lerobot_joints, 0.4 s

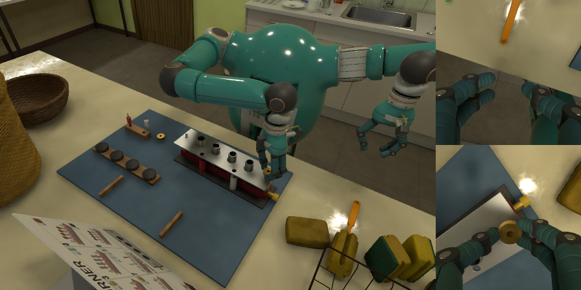R joints 103 28 -65 89 -87 97 -138, 431 52 121, 1 3 -100, 75 66 3, 17, tips 0 -18 145, 12 17 146, -12 16 146. L joints 126 102 -94 129 -64 91 -37, 319 314 190, 0 0 -100, 3 -100 0, 32, tips 0 25 145, 12 -24 147, -12 -24 147. Torso joints 469. Base. Camera 970 66 683, -71 -21 -67, -31 95 2
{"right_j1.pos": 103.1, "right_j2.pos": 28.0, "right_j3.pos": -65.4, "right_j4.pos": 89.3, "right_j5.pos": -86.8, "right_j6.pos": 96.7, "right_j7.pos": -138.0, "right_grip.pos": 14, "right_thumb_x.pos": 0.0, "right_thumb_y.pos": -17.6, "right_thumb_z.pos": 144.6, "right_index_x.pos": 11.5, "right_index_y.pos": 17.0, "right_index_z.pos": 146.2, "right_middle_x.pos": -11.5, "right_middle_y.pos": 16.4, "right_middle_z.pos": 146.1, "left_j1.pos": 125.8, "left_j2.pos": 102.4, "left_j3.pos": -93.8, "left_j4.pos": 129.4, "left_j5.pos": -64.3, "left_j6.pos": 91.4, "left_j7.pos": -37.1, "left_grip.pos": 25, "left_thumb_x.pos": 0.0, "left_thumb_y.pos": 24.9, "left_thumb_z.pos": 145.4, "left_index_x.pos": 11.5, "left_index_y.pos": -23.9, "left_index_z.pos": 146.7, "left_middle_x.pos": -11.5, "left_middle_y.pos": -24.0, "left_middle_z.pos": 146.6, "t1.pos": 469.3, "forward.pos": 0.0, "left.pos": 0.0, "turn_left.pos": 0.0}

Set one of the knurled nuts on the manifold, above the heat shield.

{"right_j1.pos": 102.5, "right_j2.pos": 27.9, "right_j3.pos": -65.9, "right_j4.pos": 89.6, "right_j5.pos": -87.4, "right_j6.pos": 96.1, "right_j7.pos": -137.9, "right_grip.pos": 2, "right_thumb_x.pos": 0.0, "right_thumb_y.pos": -6.7, "right_thumb_z.pos": 140.6, "right_index_x.pos": 11.5, "right_index_y.pos": 7.6, "right_index_z.pos": 143.2, "right_middle_x.pos": -11.5, "right_middle_y.pos": 8.1, "right_middle_z.pos": 143.2, "left_j1.pos": 125.8, "left_j2.pos": 102.4, "left_j3.pos": -93.8, "left_j4.pos": 129.4, "left_j5.pos": -64.3, "left_j6.pos": 91.4, "left_j7.pos": -37.1, "left_grip.pos": 25, "left_thumb_x.pos": 0.0, "left_thumb_y.pos": 25.0, "left_thumb_z.pos": 145.4, "left_index_x.pos": 11.5, "left_index_y.pos": -24.3, "left_index_z.pos": 146.6, "left_middle_x.pos": -11.5, "left_middle_y.pos": -23.8, "left_middle_z.pos": 146.5, "t1.pos": 469.3, "forward.pos": 0.0, "left.pos": 0.2, "turn_left.pos": 0.0}
